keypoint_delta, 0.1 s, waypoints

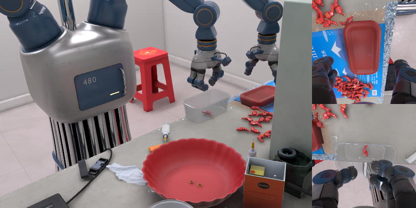R 136 409 979, 0 100 0, -81 0 -59, 22, tips 0 -23 108, 15 22 110, -15 22 109. L 348 431 1073, 0 100 0, -60 1 80, 114, tips 0 69 116, 15 -67 117, -15 -67 117. Camera 519, -3 43 90, 100 7 0

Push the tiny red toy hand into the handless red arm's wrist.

R500502500t500500500i500501501m500499501 L500500500504500496498500503t500497500i500503500m500504500
